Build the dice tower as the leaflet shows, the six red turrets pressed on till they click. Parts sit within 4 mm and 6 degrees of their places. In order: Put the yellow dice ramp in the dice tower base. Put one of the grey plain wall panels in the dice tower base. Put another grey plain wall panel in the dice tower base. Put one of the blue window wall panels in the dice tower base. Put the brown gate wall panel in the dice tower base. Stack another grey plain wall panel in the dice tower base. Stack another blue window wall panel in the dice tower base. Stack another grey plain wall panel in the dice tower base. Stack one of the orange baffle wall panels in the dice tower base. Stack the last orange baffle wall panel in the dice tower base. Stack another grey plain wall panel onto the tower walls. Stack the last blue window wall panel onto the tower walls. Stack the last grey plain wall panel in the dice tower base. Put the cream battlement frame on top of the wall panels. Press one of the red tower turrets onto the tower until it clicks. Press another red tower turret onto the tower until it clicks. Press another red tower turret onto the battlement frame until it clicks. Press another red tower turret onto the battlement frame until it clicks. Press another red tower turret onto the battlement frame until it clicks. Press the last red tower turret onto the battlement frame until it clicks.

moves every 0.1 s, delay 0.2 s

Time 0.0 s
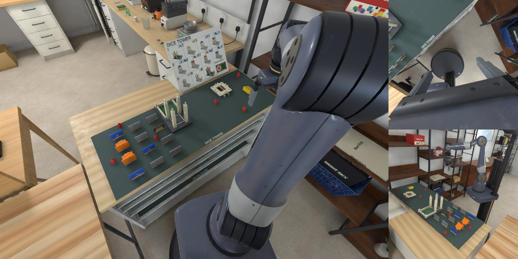C553 R565606362501600501597499523110e538523287

hold
B502497504
B506491515
B512482531
B518474546
B523467556
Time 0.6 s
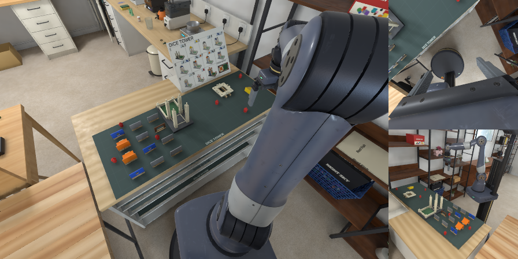C553 R565606362501600501597499523110e538523286

B527463564
B530460570
B530460571
B529460571
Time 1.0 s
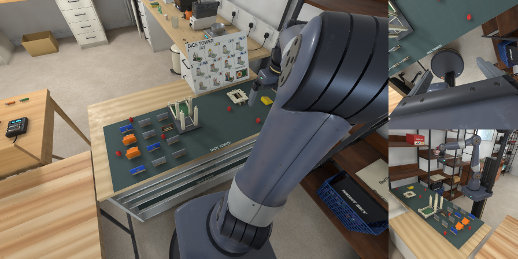C553 R565606362500600501597499524110e536523285

R500500500 B525464563
B522469554
B517476543
B512484529
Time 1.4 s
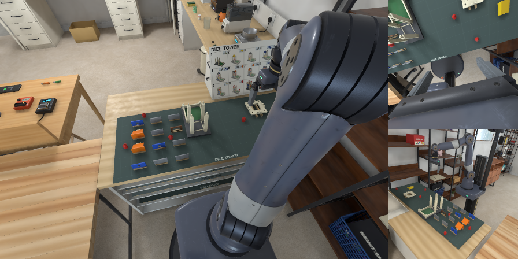C553 R565606362500600500597499524110e536523285

B505493513
hold
hold
hold
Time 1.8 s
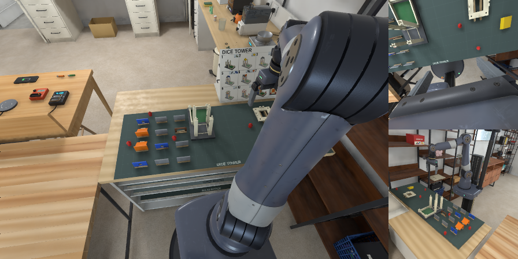C553 R565606362500600500597499524110e537523286

hold
R507500502
R516501505500502500500
R529506511500507500500
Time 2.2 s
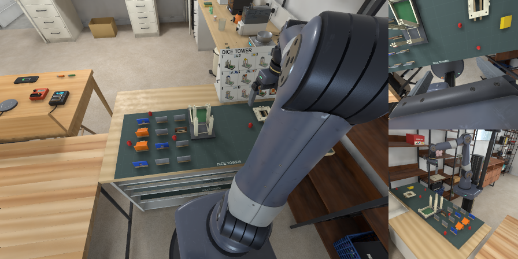C553 R565606362501600501597499524110e538523287

R539511515500513500500
R545516517500522500500
R548520517500529500460
R547524517500533500460
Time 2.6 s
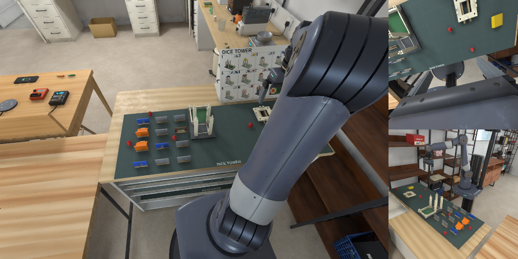C553 R579609367500600500600500509110e543525294

R546527517500535500460
R544529516500535499467
R544532515500535499500
R543533515500535499500
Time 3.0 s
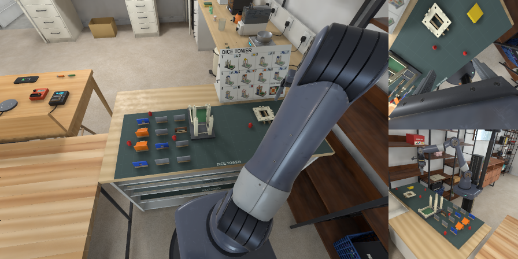C553 R599620375499600500592500461088e555533307

R541534515500535499500
R539536515500535500500
R537538514500534500500
R536540513500531499500
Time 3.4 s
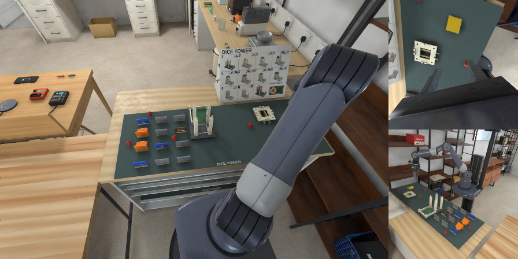C553 R618634382500600499559500419068e568546318

R534542512500527499500
R529542511501517499500
R525543509501509499500
R517537506
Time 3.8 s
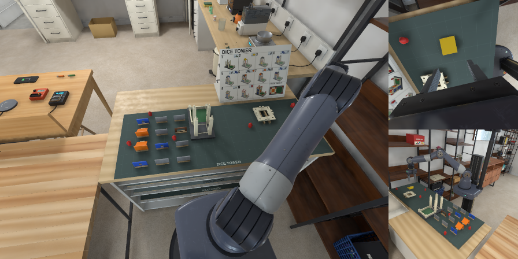C553 R633652388499600499520499402068e581565326

R510529503
R504518501
R501509500
hold
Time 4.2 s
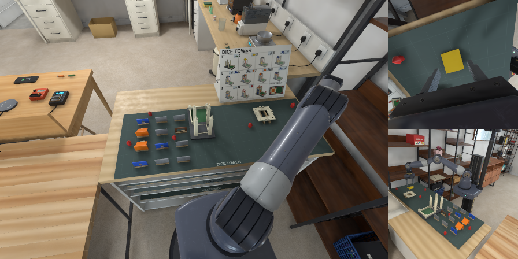C553 R640667390500600500515500401068e587581330

hold
hold
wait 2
R498498499
hold
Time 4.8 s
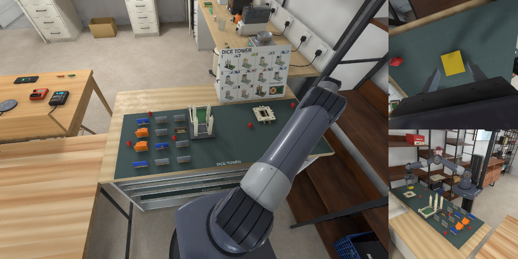C553 R640669390500600500515500401068e588582331

hold
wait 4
R500505499
R500511500
R500516500
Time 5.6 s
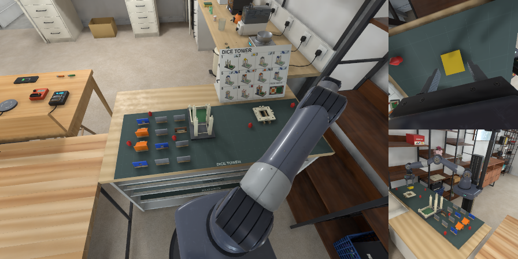C553 R640669390500600500515500401068e587582331

R499518500
R499514499
R499507499
R499502499
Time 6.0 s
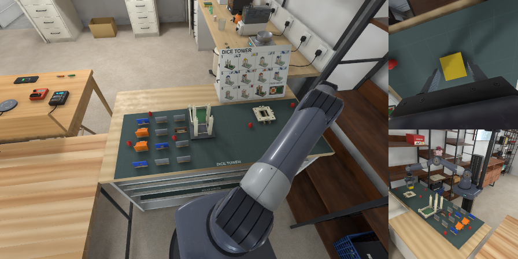C553 R640675391500600500515500401068e588586332

hold
hold
R500499499500501500460
R500499499500501500460
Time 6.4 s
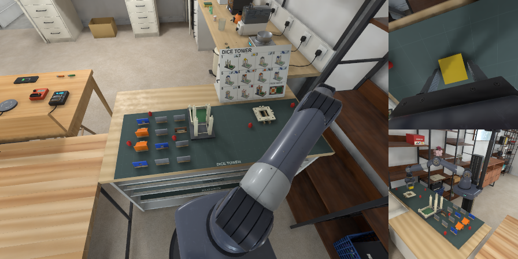C553 R640677391500600500515500401068e588587332

R499499499500500500460
R499499500500499500460
R499499500500500500490
R500499499500500500490
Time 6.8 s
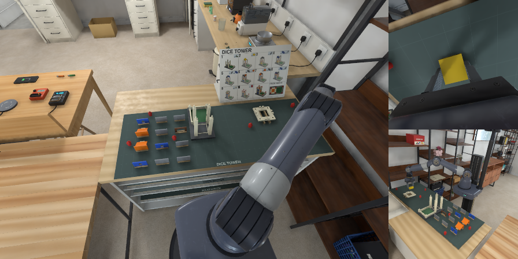C553 R640677390500600500515500401053e588587332

R500499499500500500490
hold
hold
hold
hold
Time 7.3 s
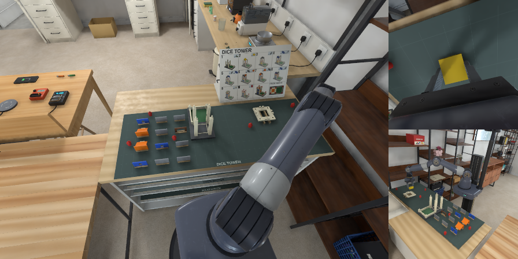C553 R640677391500600500515500401053e589587332

R499493499
R497485499
R488476499
R476471498500499500500
R465469498500495500500
R457470498500491500500
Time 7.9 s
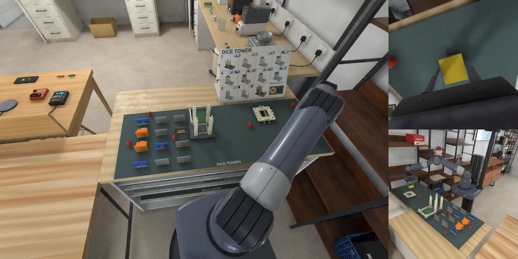C553 R638672390500600500515500401053e587582331

R453474497500486500500
R452476496500481501500
R451478496500478501500
R451479497500477500500
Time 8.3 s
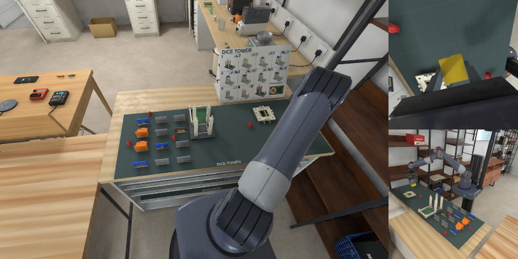C553 R621660390501600500528500404053e576564329

R450480497500477500500
R450481497500476501500
R450481497500476501500
R450482497500476500500
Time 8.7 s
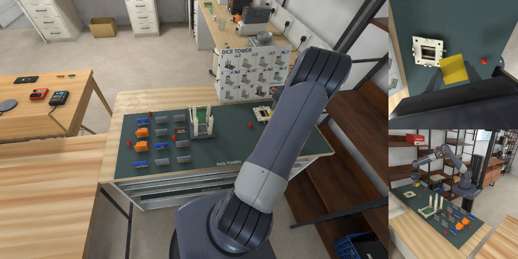C553 R600651388501600500558500419053e564550325

R449483497500476500500
R450485496499477501500
R449485496499476501500
R450486497500477501500
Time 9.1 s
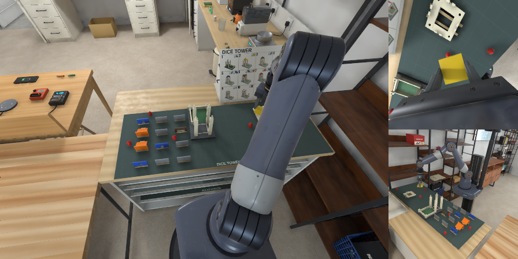C553 R578644387501600500584500445053e552541321

R449486497500477500500
R449487497500477500500
R448488497500478501500
R449489496500480501500
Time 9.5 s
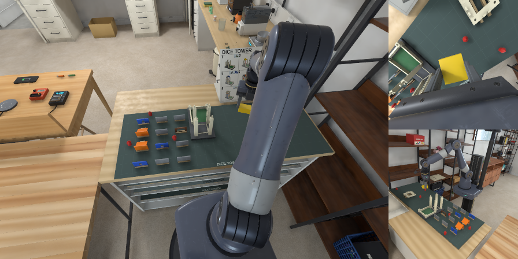C553 R556638386500600500597499478053e541535316

R449491496500485501500
R448492497500490500500
R450495497500495500500
R453498497
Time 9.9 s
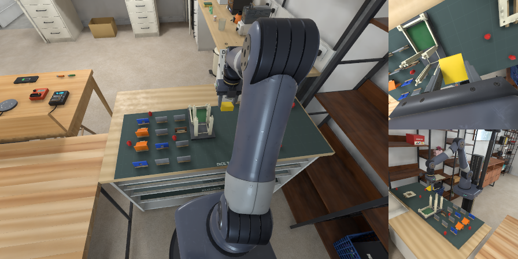C553 R533633384500600500600500507053e532532312

R463503497
R475507498500500501500
R487507499
R496505499
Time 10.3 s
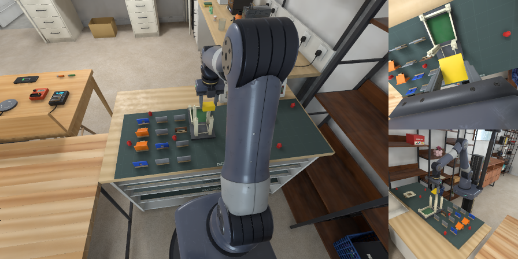C553 R514633383501600500599499511053e524532312

R500503499
hold
hold
hold
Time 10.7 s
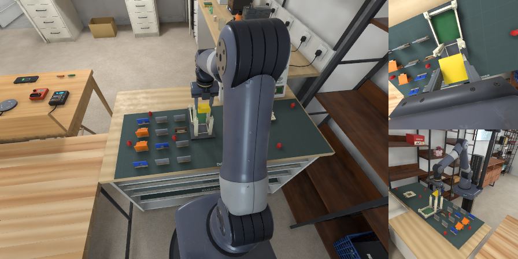C553 R510635383500600500599500512053e522533313

hold
hold
R502499499
hold
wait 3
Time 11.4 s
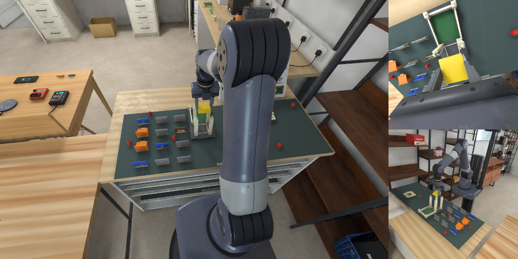C553 R510636383500600500599500512053e523533313

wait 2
R500506500
R499514500500500499500
R499523499
R500530499
R501536499
R501540499
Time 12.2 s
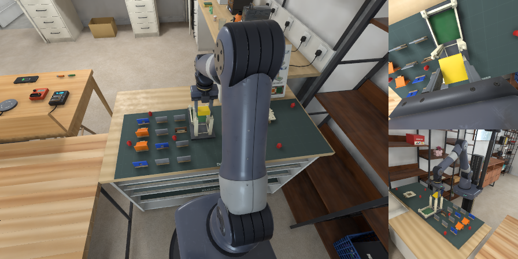C553 R510641383501600500599499511053e522535316

R501542499
R501540499
R501536499
R500529499
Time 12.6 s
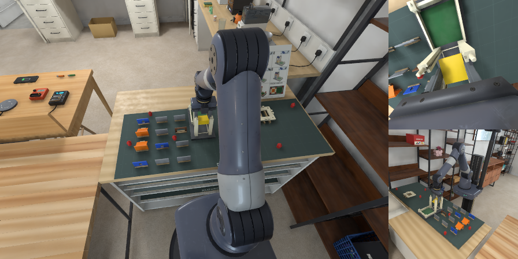C553 R510658383501600500599499512053e520541324

R500518499
R500509499
R501502500
hold
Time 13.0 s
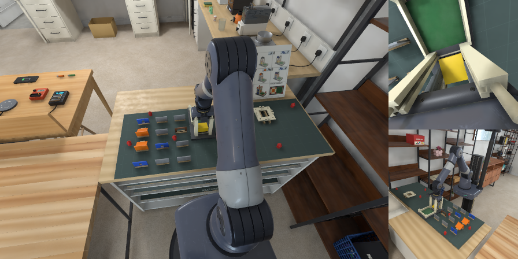C553 R510672383501600500599499512053e519548331

hold
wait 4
R500502499
R500506499
R500506499
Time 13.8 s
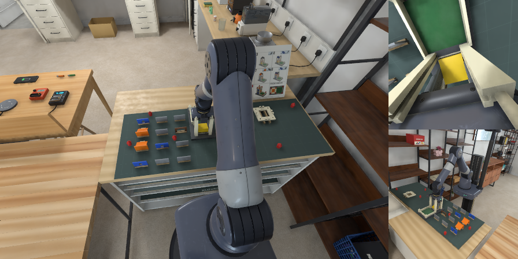C553 R510672383501600500599499512053e519549332

R500504500
hold
hold
R501499499
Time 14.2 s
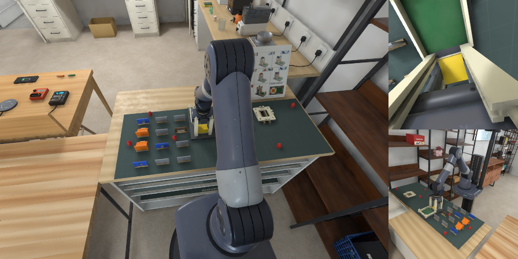C553 R510674384501600500599499512053e519550333

R501496499
R501494499
R500494499
hold
hold
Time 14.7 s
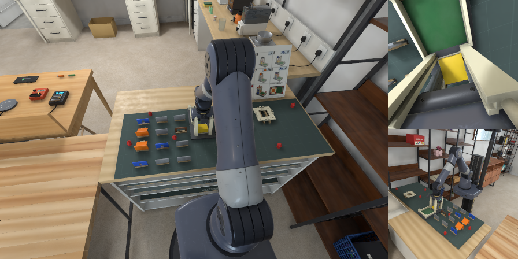C553 R510673383501600500599499512053e519549332

hold
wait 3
R501502500499499500500
R501505500
R501505499
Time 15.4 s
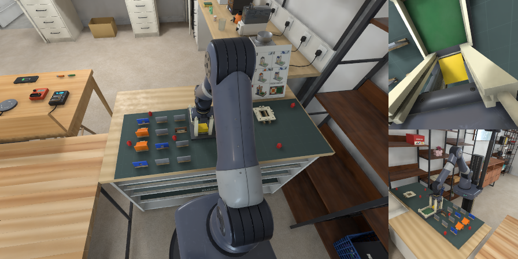C553 R510673383501600500599499512053e519549332

R501505499
hold
R500505498
hold
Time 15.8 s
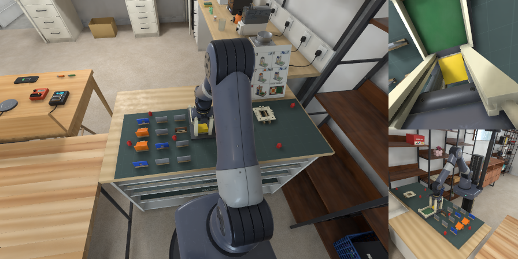C553 R510674384501600500599499512053e519549333

hold
R501502498
R501499498
R501497498
R500495499
hold
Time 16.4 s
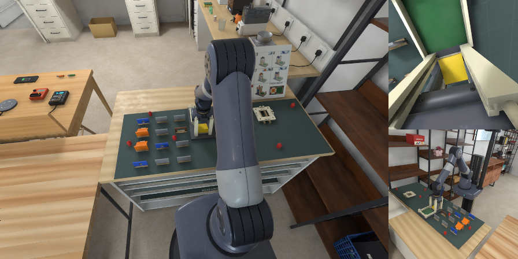C553 R510673383501600499599499513053e519549332

hold
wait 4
R501503499
R501506499
R501506500
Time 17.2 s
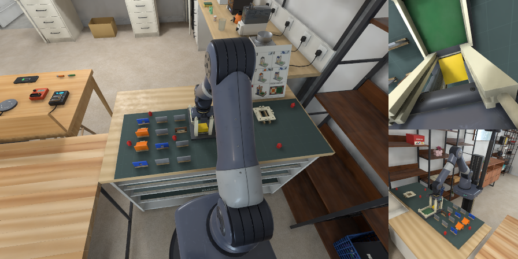C553 R510672383501600499599499512053e519549332

R501503500
hold
R501502499500500501500
hold
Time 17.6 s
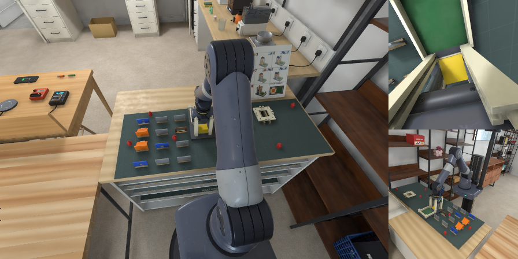C553 R510674384501600499599499512053e519550333

hold
R501499499
R501496499
R501494500500500500500
R500494500
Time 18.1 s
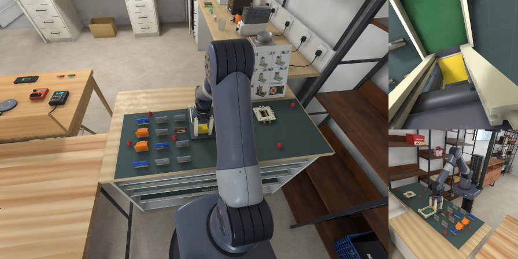C553 R510674383500600499599500512053e519550333

R500496499
hold
hold
hold
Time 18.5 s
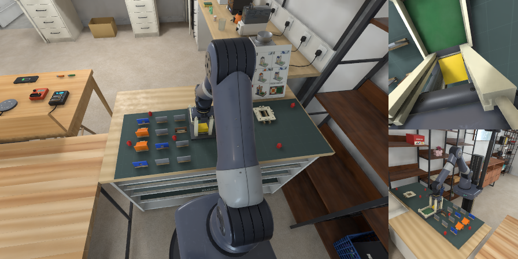C553 R510672383500600499599500512053e519549332

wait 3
R501503499
R501506499
R501506499
R500505499
R500506499
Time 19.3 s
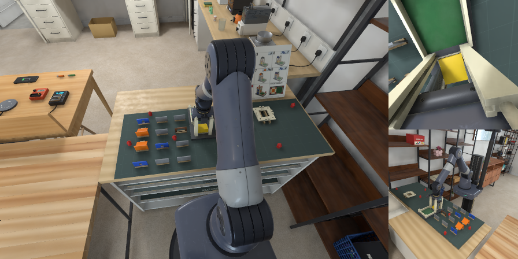C553 R510673383500600498599500512053e519550333

hold
hold
R500502499
R500499499
R500497499
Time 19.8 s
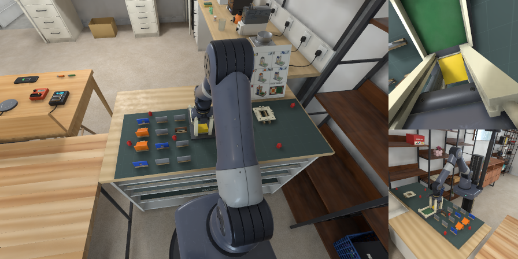C553 R510674384502600499599499512053e519550333

R501496500
R501496500
hold
hold
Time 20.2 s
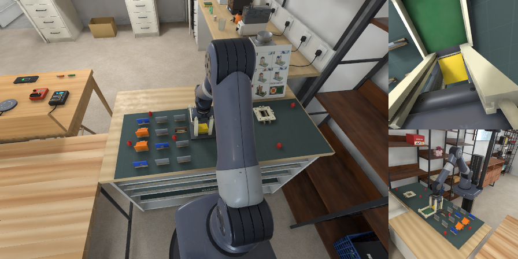C553 R510673383500600498599500512053e519549332

hold
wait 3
R500502499
R500505499
R500506499
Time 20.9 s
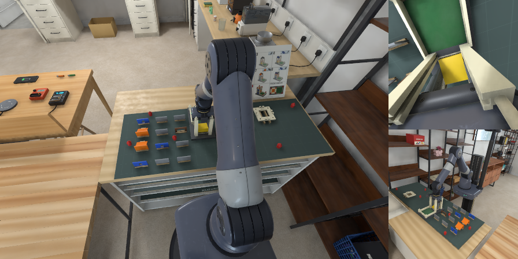C553 R510672384500600499599500512053e519549332

R501504499
hold
hold
hold
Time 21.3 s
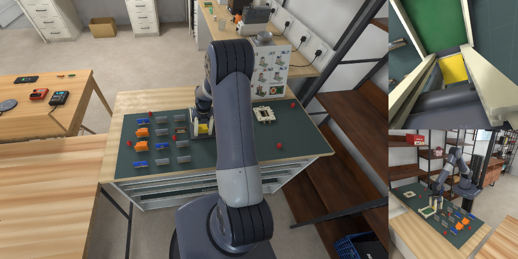C553 R510674384500600498599500512053e519550333

hold
hold
R501502499500500500515
hold
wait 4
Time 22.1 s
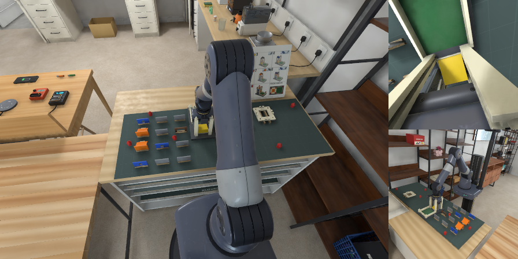C553 R510675383500600498599500512068e519550334

R500493499
R500484499
R500470499
R500459500
R500452500
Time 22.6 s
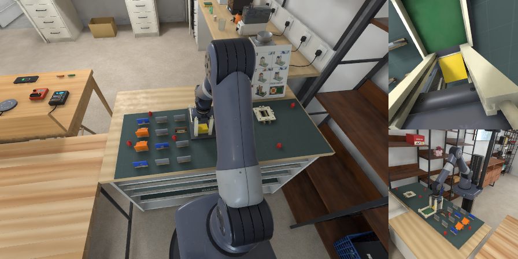C553 R510672383500600498599500512068e519549332

R500449499
R500448498
R497449497500501500500
R490459489500505500500
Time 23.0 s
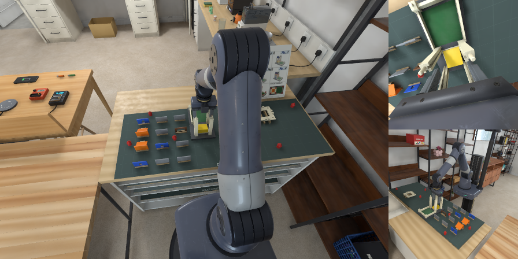C553 R510652383500600499599500512068e521539322

R482469481500512500500
R474482472500523500500
R469493467500532499460
R467502465500536499460
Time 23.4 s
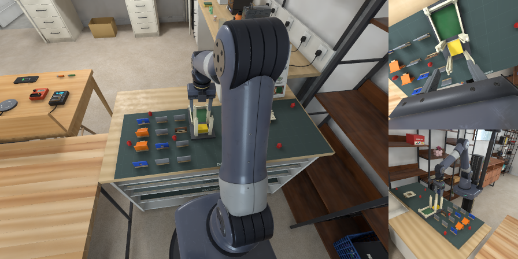C553 R505634379500600499600500503068e521532310

R468508466500537500460
R468512466500538500462
R469514467500538500500
R471517468501537500500
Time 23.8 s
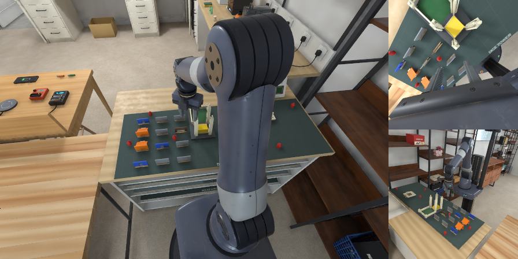C553 R492634364501600499589499454048e517528301

R471519469501537500500
R471522470500537500500
R471525469500535500500
R473528470500526501500
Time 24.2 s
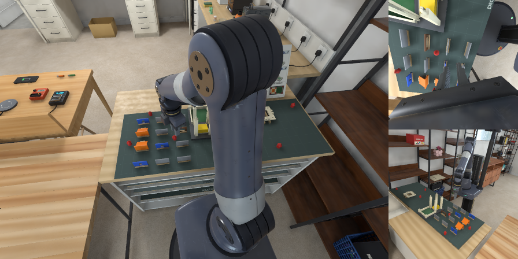C553 R478641351501600500552500414019e512528297

R477529474500515501500
R483527482500507500500
R490522489
R496515494
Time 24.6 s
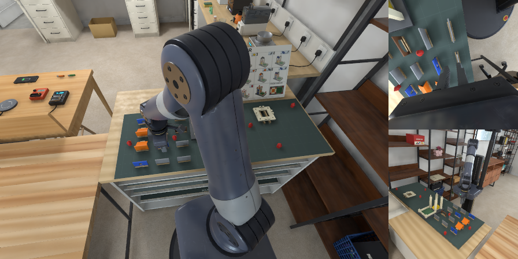C553 R466654338500600500515500401019e502531299

R499508497500500501500
hold
R501500500
hold
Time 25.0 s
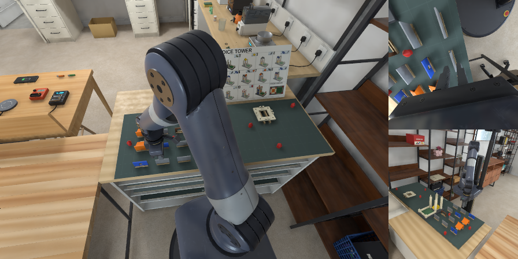C553 R463661335500600500513500401019e497534301

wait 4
R500506500
R500512500
R500518500
R500519500501500500500
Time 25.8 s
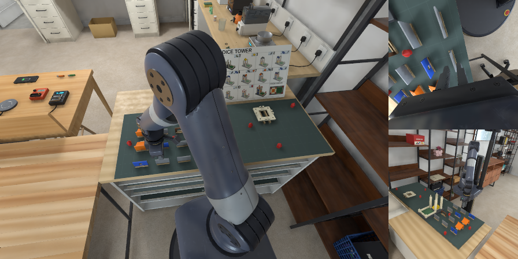C553 R463662335500600500513500401019e496534302

R501515499
R501508499
R501503500
hold
